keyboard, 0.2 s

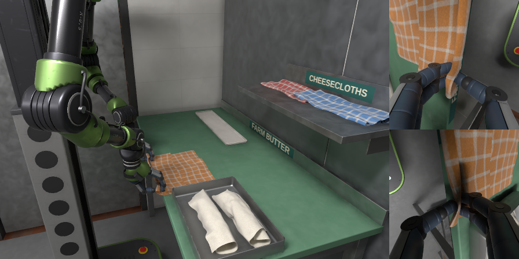R -139 584 823, 59 79 19, 75 -62 24, 0, tips 0 -4 142, 12 11 145, -12 10 145. L -212 584 1052, 59 79 19, -75 62 -25, 0, tips 0 4 142, 12 -9 145, -12 -10 145. Base. Camera 1393, 0 39 92, 100 1 0

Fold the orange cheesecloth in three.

R> a1 r11 L> r11 s1
